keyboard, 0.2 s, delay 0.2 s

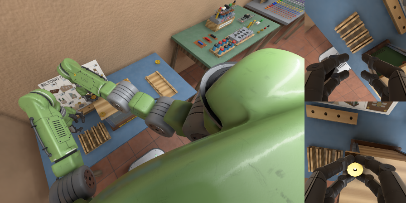R -371 657 384, 0 100 0, 70 0 72, 0, tips 19 -8 146, 18 7 146, -18 8 146, -18 -7 146. L -390 615 192, 0 100 0, 1 0 100, 23, tips 18 19 147, 18 -19 146, -18 -19 146, -18 19 147. Base. Camera 1670, 0 88 47, 100 0 0

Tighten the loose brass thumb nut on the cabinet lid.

R> r2 z8 thumb 0 -3 0 index 0 5 0 middle 0 4 0 ring 0 -4 0 L> x1
